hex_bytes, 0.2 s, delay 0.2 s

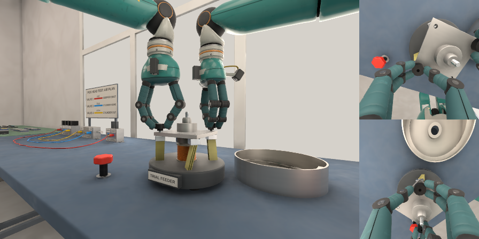R 77 13 394, 0 100 1, 20 0 -98, 21, tips 0 -19 145, 12 19 147, -12 18 146. L -43 14 367, 0 100 0, 97 0 -26, 16, tips 0 17 145, 12 -16 146, -12 -16 146. Base. Camera 144, 0 2 100, 100 0 0

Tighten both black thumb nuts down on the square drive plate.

80080080080380A7F5FCA8008767CF8007A27DC8007AC7DA7FF80B7F480580E823CEF8008178018007EE8008007F07FF800800800
